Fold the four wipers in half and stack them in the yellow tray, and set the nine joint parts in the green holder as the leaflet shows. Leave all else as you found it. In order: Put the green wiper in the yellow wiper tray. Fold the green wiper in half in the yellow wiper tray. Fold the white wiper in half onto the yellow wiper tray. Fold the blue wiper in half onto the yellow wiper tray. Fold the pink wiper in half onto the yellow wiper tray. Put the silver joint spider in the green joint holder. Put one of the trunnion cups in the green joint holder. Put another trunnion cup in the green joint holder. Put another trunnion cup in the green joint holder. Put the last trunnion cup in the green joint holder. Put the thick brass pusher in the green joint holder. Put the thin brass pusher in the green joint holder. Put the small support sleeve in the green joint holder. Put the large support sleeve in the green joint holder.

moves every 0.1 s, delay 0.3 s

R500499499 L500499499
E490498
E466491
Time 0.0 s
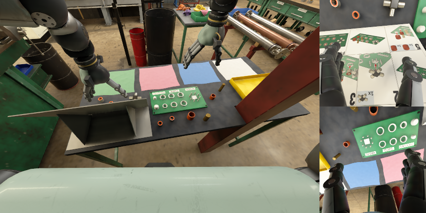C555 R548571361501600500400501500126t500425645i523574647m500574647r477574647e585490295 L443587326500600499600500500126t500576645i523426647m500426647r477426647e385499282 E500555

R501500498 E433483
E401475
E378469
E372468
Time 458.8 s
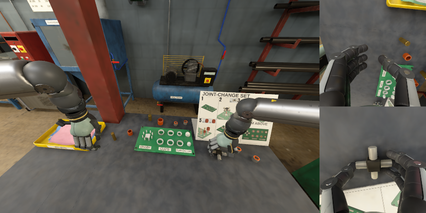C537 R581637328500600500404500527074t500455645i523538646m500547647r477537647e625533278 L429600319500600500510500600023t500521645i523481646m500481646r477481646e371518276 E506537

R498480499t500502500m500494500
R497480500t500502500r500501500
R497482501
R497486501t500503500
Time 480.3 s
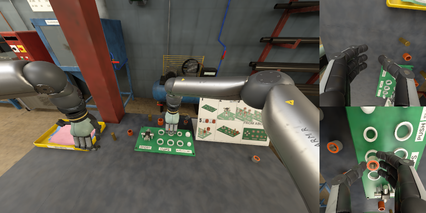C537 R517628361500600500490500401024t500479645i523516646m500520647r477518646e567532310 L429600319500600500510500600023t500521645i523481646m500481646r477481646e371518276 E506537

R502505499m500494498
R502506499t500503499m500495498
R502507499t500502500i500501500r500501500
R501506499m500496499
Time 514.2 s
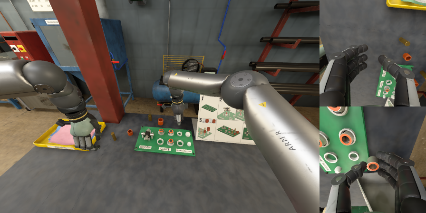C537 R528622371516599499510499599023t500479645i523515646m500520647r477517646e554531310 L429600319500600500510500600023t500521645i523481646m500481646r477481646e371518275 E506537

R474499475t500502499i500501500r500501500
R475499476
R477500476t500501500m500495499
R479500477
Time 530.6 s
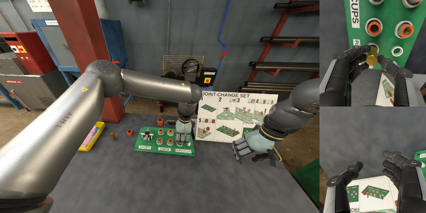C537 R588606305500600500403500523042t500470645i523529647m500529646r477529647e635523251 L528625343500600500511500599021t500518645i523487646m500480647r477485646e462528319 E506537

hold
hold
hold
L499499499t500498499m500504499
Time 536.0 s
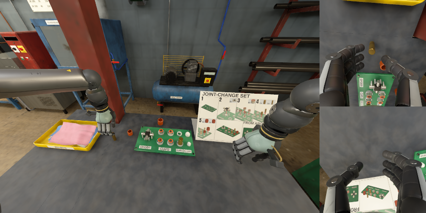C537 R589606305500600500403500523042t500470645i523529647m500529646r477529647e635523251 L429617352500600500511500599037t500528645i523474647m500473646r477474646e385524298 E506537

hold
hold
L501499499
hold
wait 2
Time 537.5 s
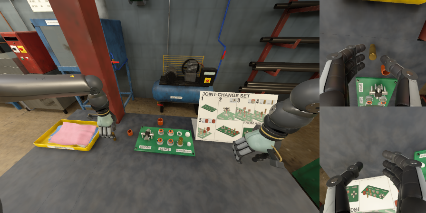C537 R589606305500600500403500523042t500470645i523529647m500529646r477529647e635523251 L430623351500600500511500599032t500525644i523476646m500476646r477476646e384527299 E506537

hold
L500499499
hold
Lt500499501i500503500m500502500r500503500
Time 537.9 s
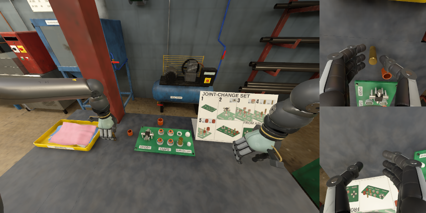C537 R589606305500600500403500523042t500470645i523529647m500529646r477529647e635523251 L430627351500600500511500599031t500525644i523476647m500476647r477476647e384528300 E506537

L499499500t500495501i500506500m500506500r500506500
L499499501t500492500i500509500m500509500r500509500
Lt500494500i500506500r500506500
Lt500494500i500506500m500506500r500506500
Lt500494500i500505500m500505500r500505500
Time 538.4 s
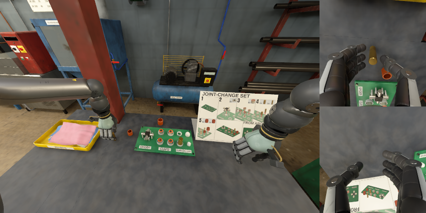C537 R589606305500600500403500523042t500470645i523529647m500529646r477529647e635523251 L429626352500600500511500599027t500523645i523479647m500479647r477479647e384528300 E506537

Lt500497499i500502499m500502499r500503499
L500498499t500493497i500503498m500505498r500503498
L500492499t500490495i500505498m500507497r500505498
L501483499m500508497
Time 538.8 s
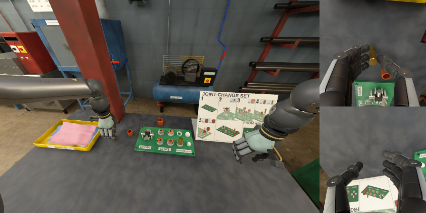C537 R589606305500600500403500523042t500470645i523529647m500529646r477529647e635523251 L429626352500600500511500599015t500517646i523487647m500484648r477486647e384528300 E506537

L505476500t500491496i500503499m500509497r500503499e506486499
L511474501t500491497i500503499m500512496r500503499
L522476502
L531479503
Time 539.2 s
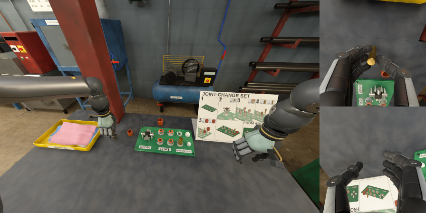C537 R589606305500600500403500523042t500470645i523529647m500529646r477529647e635523250 L430623352500600500511500599013t500514644i523490645m500483647r477490645e384527299 E506537

L536485504m500513495
L536492503
L534496503t500493498
L533498502500500499500t500494498m500513496
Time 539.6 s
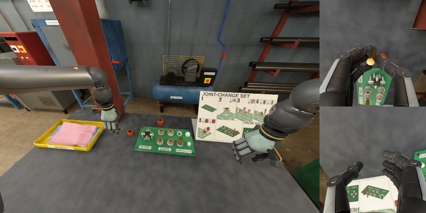C537 R589606305501600500403501523042t500470645i523529647m500529646r477529647e635523251 L438613353500600500511500599013t500513644i523493644m500483648r477493644e390521301 E506537

L534499502e526497514
L534499502t500495498i500499500m500511496r500499500e528497513
L535499502i500499501m500510497r500499501e529498513
L536499501t500496499m500509497
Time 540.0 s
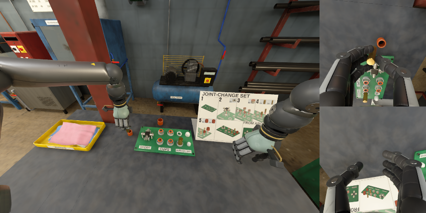C537 R589606305500600500403500523042t500470645i523529647m500529646r477529647e635523251 L453611355500600500511500599013t500514644i523493644m500483647r477493644e400519307 E506537

L535499502m500511496
L535500502r500499500
L536499502m500509497
L536499501t500496498
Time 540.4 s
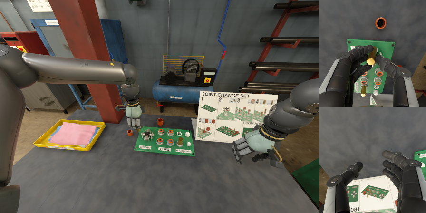C537 R588607305500600500403500523042t500470645i523529647m500529646r477529647e635523250 L469611356500600500511500599013t500514644i523492645m500483648r477492645e412518313 E506537

L536499501t500497499i500499501
L534499501
L534499501500500499500i500499500m500509497
L534499501
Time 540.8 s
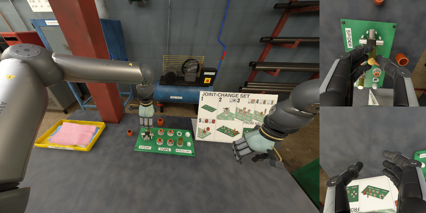C537 R588607305500600500403500523042t500470645i523529647m500529646r477529647e635523250 L484612357500600500511500599014t500515645i523492645m500484648r477491645e426519317 E506537

L533500501m500508498e535502501
L533500501r500499501
L533499501m500508497
L531499500
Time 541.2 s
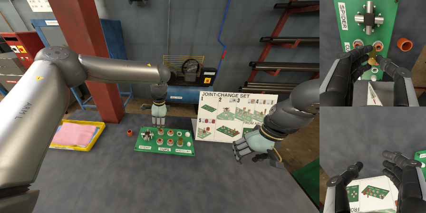C537 R588607305500600500403500523042t500470645i523529647m500529646r477529647e635523250 L502612358500600500511500599014t500516645i523491646m500484647r477491645e443521319 E506537

L530501500
L530504500m500507498
L527509500
L523513500
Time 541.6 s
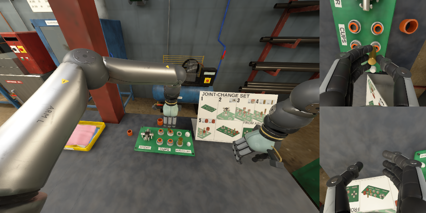C537 R588607305500600500403500523042t500470645i523529647m500529646r477529647e635523251 L514612359500600500511500599014t500516645i523491646m500484648r477490646e454522318 E506537

L517512500t500497499
L511509499
L505504499m500506498
hold
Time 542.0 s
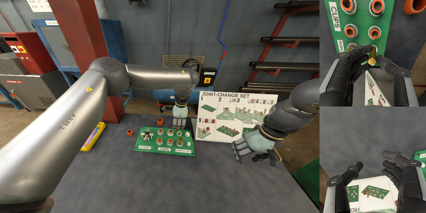C537 R588607305500600500403500523042t500470645i523529647m500529646r477529647e635523251 L528617359500600500511500599014t500516645i523491646m500484648r477490646e469528317 E506537

hold
Li500499501
hold
hold
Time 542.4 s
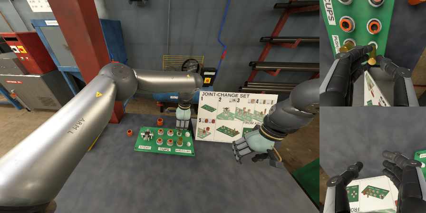C537 R588607305500600500403500523042t500470645i523529647m500529646r477529647e635523251 L530619360500600500511500599014t500516645i523491646m500484648r477490646e471529316 E506537

hold
L498499498t500497499
hold
Lt500498499r500499500
hold
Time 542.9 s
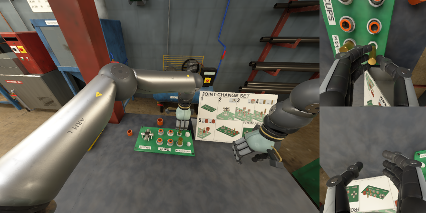C537 R588607305500600500403500523042t500470645i523529647m500529646r477529647e635523251 L530619360500600500511500599014t500516645i523490646m500484648r477490646e471529316 E506537

Lm500505498
Lt500496499m500506498
L499501499m500507498r500501500
L499503499t500495498i500501499
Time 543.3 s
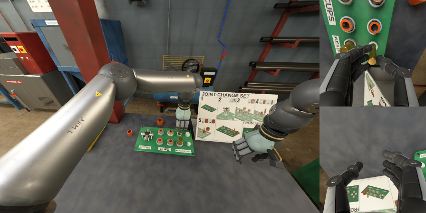C537 R588607305500600500403500523042t500470645i523529647m500529646r477529647e635523251 L530619360500600500511500599015t500517645i523490647m500484648r477490646e470529316 E506537

L498505499
L498505499m500506498
L499505499t500496499
L499505499
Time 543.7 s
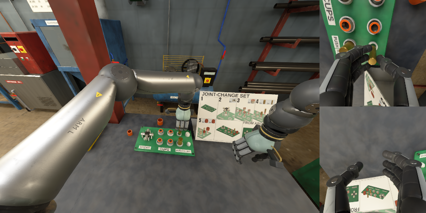C537 R588607305500600500403500523042t500470645i523529647m500529646r477529647e635523251 L530620360500600500511500599014t500516645i523490646m500485648r477490646e471530317 E506537

L499505498m500507497
L499503498
L499502499
hold
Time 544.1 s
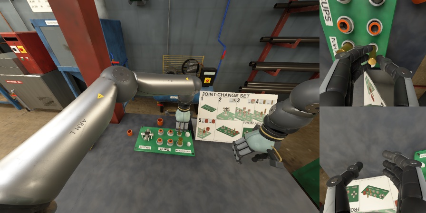C537 R588607305500600500403500523042t500470645i523529647m500529646r477529647e635523251 L530623360500600500511500599014t500516645i523491646m500484648r477490646e471532317 E506537

L499502498
hold
hold
Lt500495498
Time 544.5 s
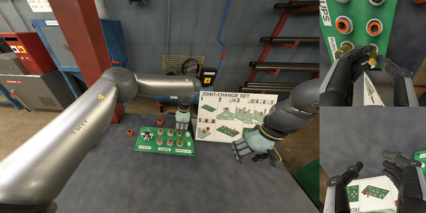C537 R588607305500600500403500523042t500470645i523529647m500529646r477529647e635523251 L530624360500600500511500599014t500516645i523491646m500485647r477490646e471532317 E506537

Lt500498499m500503499
L498500499t500501500m500501500
Li500499500m500499500r500499500
Lt500501500
L499499498t500501500i500498500m500499500r500498500
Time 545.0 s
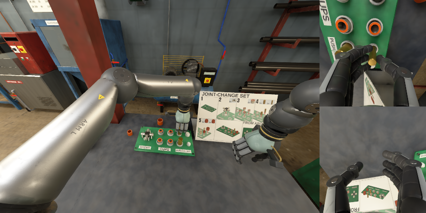C537 R588607305500600500403500523042t500470645i523529647m500529646r477529647e635523251 L530624360500600500511500599014t500516645i523491646m500485647r477490646e471532317 E506537

L499498498t500501500i500498500m500499500r500498500
L499495499t500505500i500494500m500495500r500494500
L499491499t500507499i500490500m500493499r500489500
L499487499t500510499i500487501m500490499r500487500
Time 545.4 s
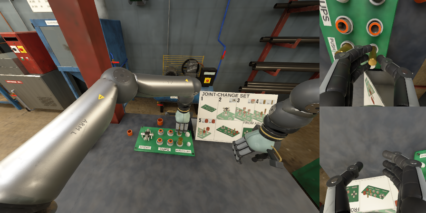C537 R588607305500600500403500523042t500470645i523529647m500529646r477529647e635523251 L530624360500600500511500599017t500518646i523490646m500483647r477489646e471532317 E506537

L498483499t500511500i500486501m500489500r500486501
L498481499t500509500i500488501m500491500r500489501
L497482499m500495500r500493500
L496487499
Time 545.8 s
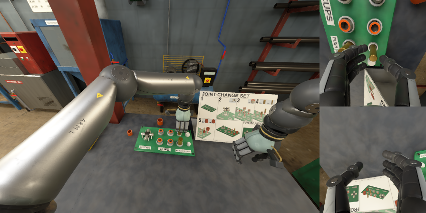C537 R588607305500600500403500523042t500470645i523529647m500529646r477529647e635523251 L530620360500600500511500599032t500525645i523479646m500476647r477478646e471531317 E506537

L497493499
L498498499r500499500
hold
hold
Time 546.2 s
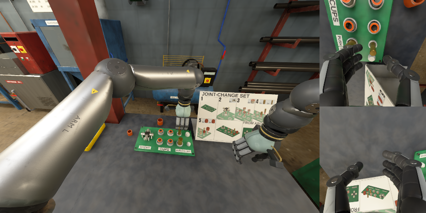C537 R588607305500600500403500523042t500470645i523529647m500529646r477529647e635523251 L529613360500600500511500599045t500532645i523470647m500469647r477470646e470527316 E506537

L490499499
L481498500
L471497501
L464496501
L460497501e466491504
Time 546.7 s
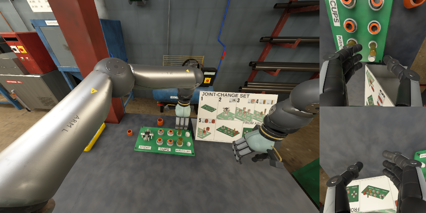C537 R588607305500600500403500523042t500470645i523529647m500529646r477529647e634523251 L528613360500600500511500599046t500533645i523469647m500469647r477469646e468526316 E506537

L460498501
L459499501
L459500501
L459501500
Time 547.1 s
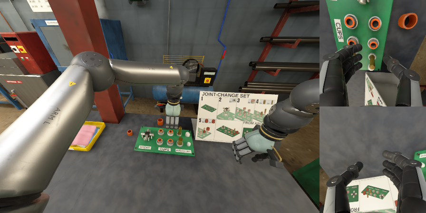C537 R588607305500600500403500523042t500470645i523529647m500529646r477529647e635523250 L514612360500600500511500599046t500533645i523469647m500469647r477469646e454523319 E506537

L458502500
L458502500
L459503500
L459503501
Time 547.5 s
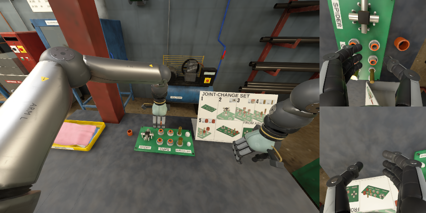C537 R588607305500600500403500523042t500470645i523529647m500529646r477529647e635523250 L494613361501600500511500599046t500533645i523469647m500469647r477469646e434521319 E506537

L460504500500500501500
L461505500e475500493
L463505500e477500493
L464506500e477503493
